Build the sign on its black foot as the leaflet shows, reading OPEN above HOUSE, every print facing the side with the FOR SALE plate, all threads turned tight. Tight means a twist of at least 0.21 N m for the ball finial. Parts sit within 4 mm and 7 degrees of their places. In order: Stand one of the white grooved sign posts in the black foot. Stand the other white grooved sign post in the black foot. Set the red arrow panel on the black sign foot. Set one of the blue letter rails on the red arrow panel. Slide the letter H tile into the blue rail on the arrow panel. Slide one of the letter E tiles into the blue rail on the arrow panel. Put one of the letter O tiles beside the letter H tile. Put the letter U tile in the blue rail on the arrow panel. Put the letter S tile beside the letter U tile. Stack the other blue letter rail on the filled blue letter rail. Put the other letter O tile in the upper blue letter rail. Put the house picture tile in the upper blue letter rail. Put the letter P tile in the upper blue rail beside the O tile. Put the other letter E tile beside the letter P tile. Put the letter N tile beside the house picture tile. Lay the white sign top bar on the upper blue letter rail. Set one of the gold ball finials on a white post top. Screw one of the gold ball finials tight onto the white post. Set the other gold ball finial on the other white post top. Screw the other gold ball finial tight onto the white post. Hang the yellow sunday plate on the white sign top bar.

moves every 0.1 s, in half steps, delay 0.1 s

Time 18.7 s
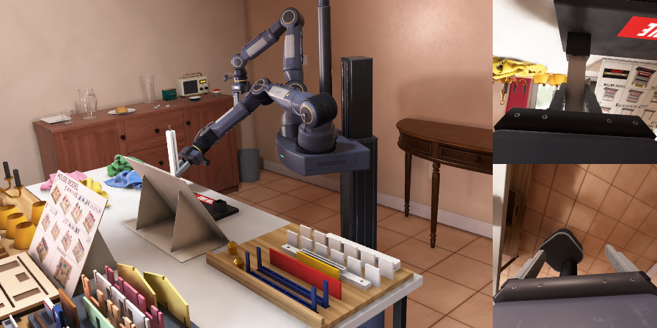C517 R494611844500600500541500591110e558509827 L418656741435551444565500424029e519580769

L501508499
L501506499
L500504497
L502504496
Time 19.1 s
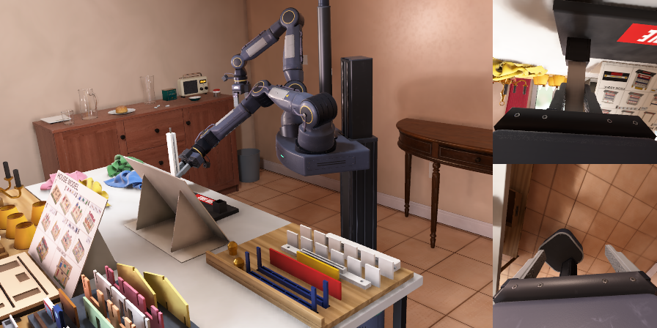C517 R494611844500600500541500591110e557509827 L418658741435551444565500424029e519581769

L502502496
hold
hold
L501498499
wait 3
L501498499500500500516
hold
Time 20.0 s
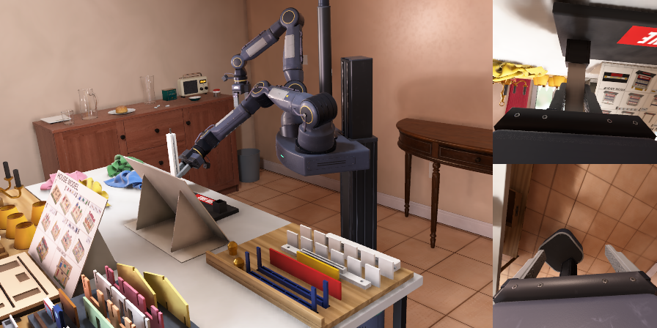C517 R494611844500600500541500591110e557509827 L418658741435551444565500424029e519581769

hold
hold
hold
hold
L506498500
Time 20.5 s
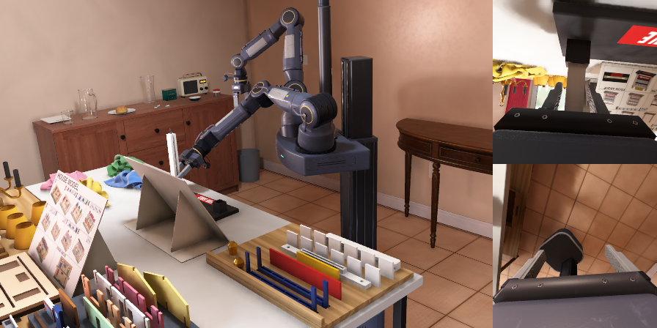C517 R494611844500600500541500591110e557509827 L418658741435551444565500424045e519581769

L513494505
L522486515
L534472529
L550464528
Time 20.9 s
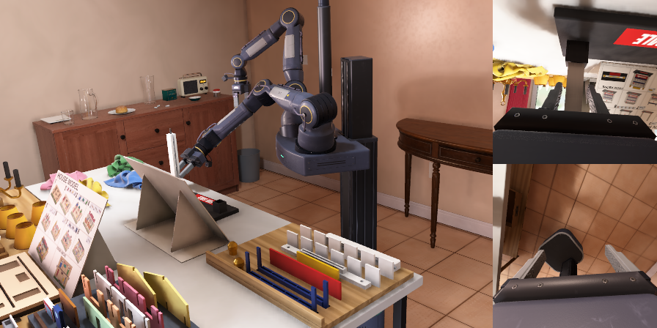C517 R494611844500600500541500591110e557509827 L422655744435551444565500424045e523579771

L568466509501496499500
L578474478503488497500
L582486447506476495500
L584496426510464491500
